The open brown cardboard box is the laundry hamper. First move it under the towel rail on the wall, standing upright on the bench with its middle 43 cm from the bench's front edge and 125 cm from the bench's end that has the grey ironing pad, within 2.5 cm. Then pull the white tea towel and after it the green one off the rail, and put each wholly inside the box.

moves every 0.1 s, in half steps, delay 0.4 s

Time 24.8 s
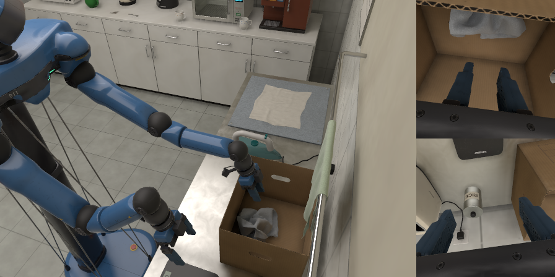C544 R472731369539591489529499596093e389727394 L538757436537591483541500591036e443698479

L496438501493502489500
L496416499490502484540
L503408497488502479540
L512406489487502475540
L518408485486504470540
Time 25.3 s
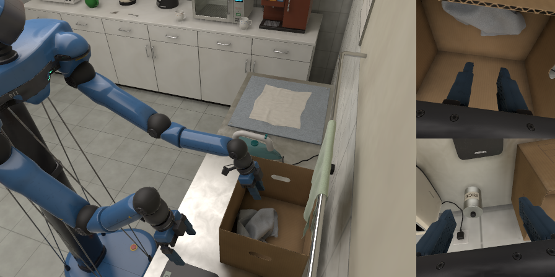C544 R472731369539591489529499596093e389727394 L538753436539590482541500591036e442701479

L521410481484504470540
L523412482483504469528
L523410482483504469500
L523410482484502470500
L521410481483502467500
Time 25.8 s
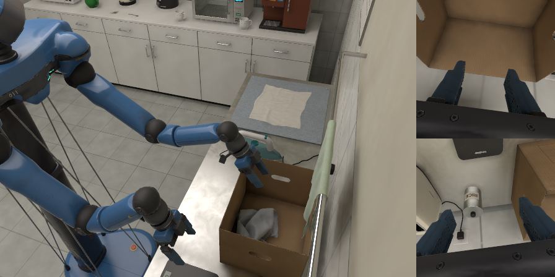C544 R472731369539591489529499596093e389727394 L540728434557577471544501590066e438709482

L519408481483504467500
L520408483484504470500
L520408483483504469500
L520410483483504469500
L524410483484504470500
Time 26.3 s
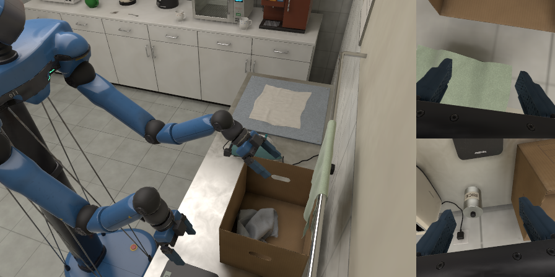C544 R472731369539591489529499596093e389727394 L546704429575552459547502588094e437710482

L531412483484504470500
L540418481486502472500
L547426479488502477500
L539444483490502484500
L526466490495500490500
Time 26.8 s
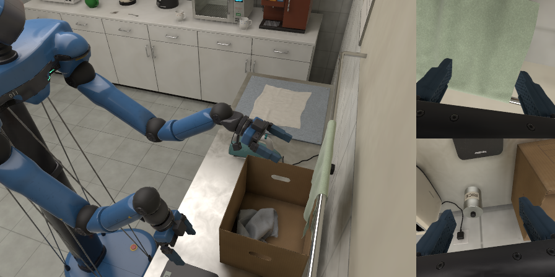C544 R472731369539591489529499596093e389727394 L552678424584522450551501586094e440706481

L512484495497500495500
hold
hold
hold
L518500491
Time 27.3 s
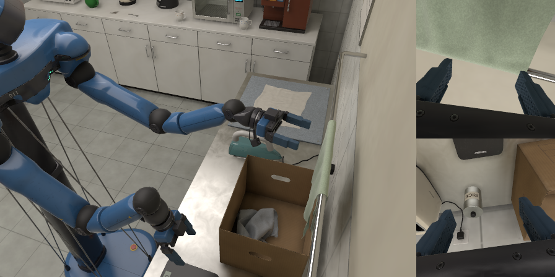C544 R472731369539591489529499596093e389727394 L563661419585501448552500585094e445693479

L537500483
L540498481
L537500484
L530498486
L521498494
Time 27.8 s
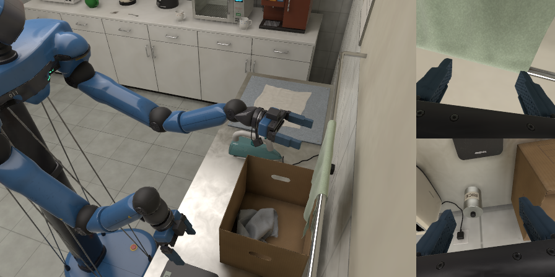C544 R472731369539591489529499596093e389727394 L564661418585500448552500585094e446690479

L509498499
L508500502
L516506516502500501500
L523504535502496501500
L526504544499496502500
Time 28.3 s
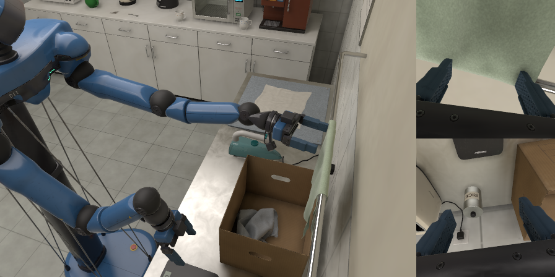C544 R472731369539591489529499596093e389727394 L573660415585500448552500585093e451669477

L526506548499496502500
L526508548499498502500
L523506541499498502500
L516506516
Re500502500 L504506489e499474496
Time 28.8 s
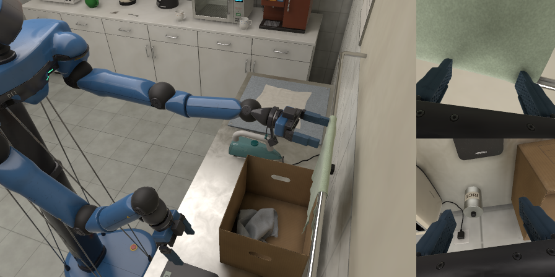C544 R471731369539591489529499596093e389727394 L576660420587500451549500587093e452665479

L499506477
L495504471
L495510471502506501500
R505502497 L495508471502508501460
L500508481499506502460e497516497
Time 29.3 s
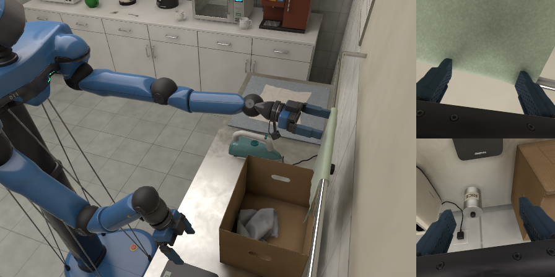C544 R471731370539591489529499596093e390728394 L580660428589500454546500589094e453661482

L502508488499502502460e501514498
L504506493499502502460
R505502497 L502502492499504502460
L500504494502504501460
L502502494502502501460
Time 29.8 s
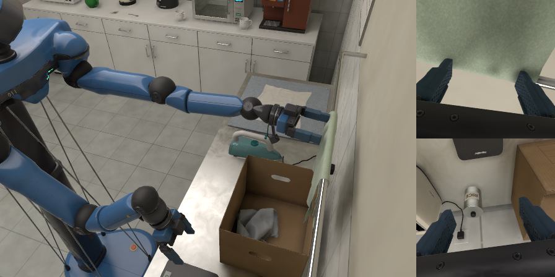C544 R471731369539591488529499596093e389727394 L578660423588499453547500588086e452660480

L501502496500500500460
L501500498500500500490e501510498
L501500498500498500490e497508497
L500498500500496500488e497504495
R498498499 Le497502497
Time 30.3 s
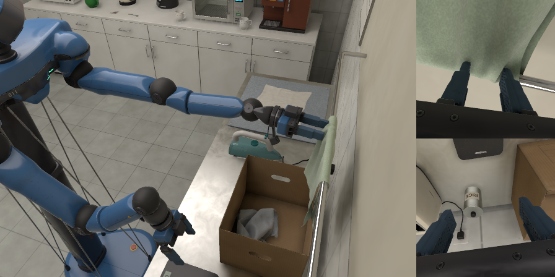C544 R471731369539591489529499596093e389727394 L578661422588500453547500588037e452660479

hold
hold
hold
hold
hold
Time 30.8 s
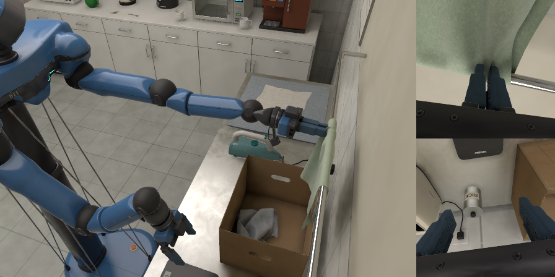C544 R472731369539591489529499596093e389727394 L578661422589500455545500589002e452661479

hold
hold
L496498499e496536499
Re499498502 L489496503e496576501
L478496510
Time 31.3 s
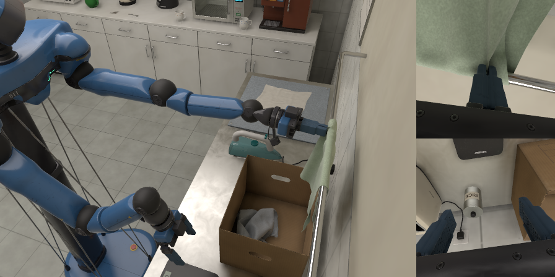C544 R472731369539591489529499596093e389727394 L578661422589500455545500589002e452661479

L467490517499500502500
L451490522501500504500
L438478524503500505500
L424474526505498510500
L414470527506498514500
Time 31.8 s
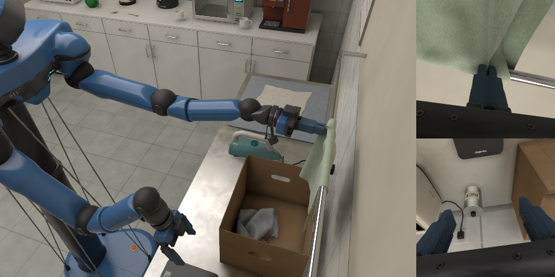C544 R472731369539591489529499596093e389727394 L576659423589500455545499589002e451674479

L409468528508498515500
L407468529509498518500
L409468528508498520500
L412470524511500518500
L430474515511500518500
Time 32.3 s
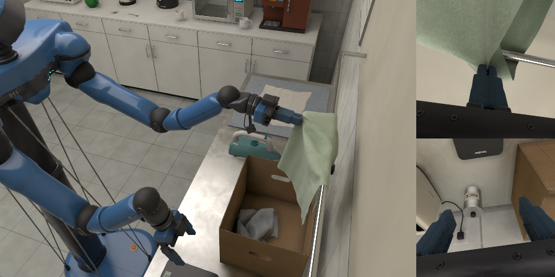C544 R472731369539591489529499596093e389727394 L558655430589510456544501590002e445695481

L456480507508500520500
L487490494508500520500
L520498483508500515500
L545506477506500513500
L559510473505500510500
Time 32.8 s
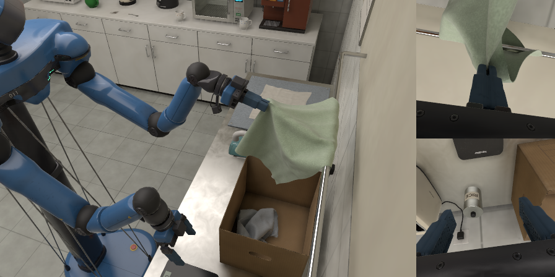C544 R472731369539591489529499596093e389727394 L535647437587528460542500591002e443698479

L559508475504500508500
L551506479503500505500
L538504485501500504500
L524502491501500503500
L512500495
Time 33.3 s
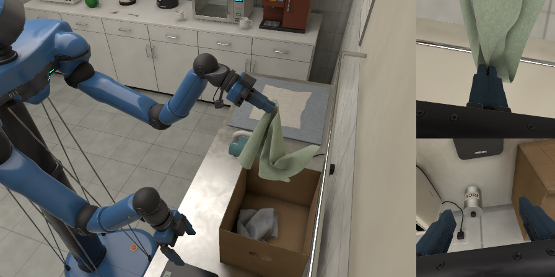C544 R472731369539591489529499596093e389727394 L539648434582542462542500591002e447685476

L505500497
hold
hold
hold
hold
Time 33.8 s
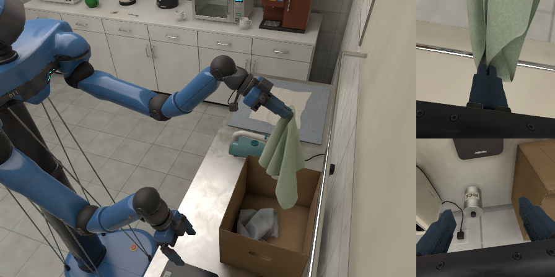C544 R472731369539591489529499596093e389727394 L551650429580547464541500591002e449675475

hold
L497496501
hold
hold
L500498500
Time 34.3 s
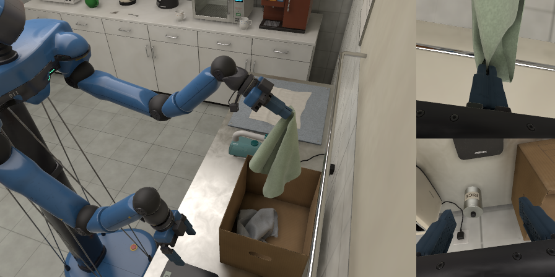C544 R472731369539591489529499596093e389727394 L551650429580547464541500591002e449675475

hold
hold
hold
hold
hold
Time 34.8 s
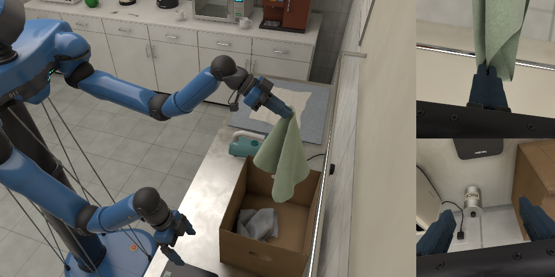C544 R472731369539591489529499596093e389727394 L551649429580547464541500591002e449675475

hold
hold
hold
hold
hold
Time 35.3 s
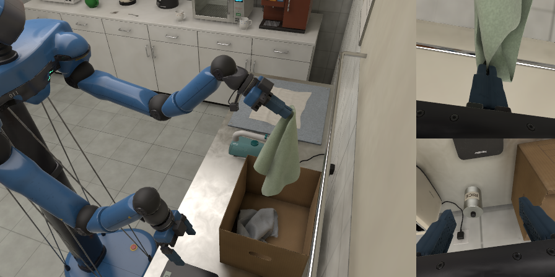C544 R472731369539591489529499596093e389727394 L551649429580547464541500591002e449675475

hold
hold
hold
hold
hold
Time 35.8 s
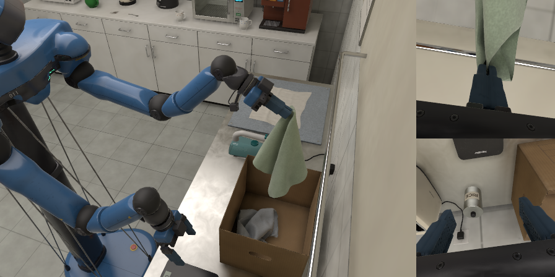C544 R472731369539591489529499596093e389727394 L551649429580547464541500591002e449675475

hold
hold
hold
hold
hold
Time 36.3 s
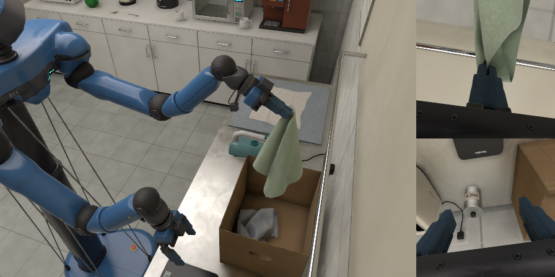C544 R472731369539591489529499596093e389727394 L551649429580547464541500591002e449675475

hold
hold
hold
hold
hold
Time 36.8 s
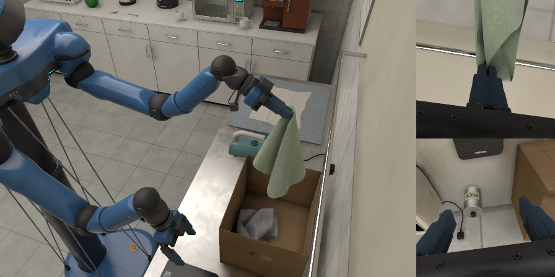C544 R472731369539591489529499596093e389727394 L551649429580547464541500591002e449675475

L498514499501500503500
L497534501501500504500
L499560502502500507500
L500580500505500510500
L500594500507500511500
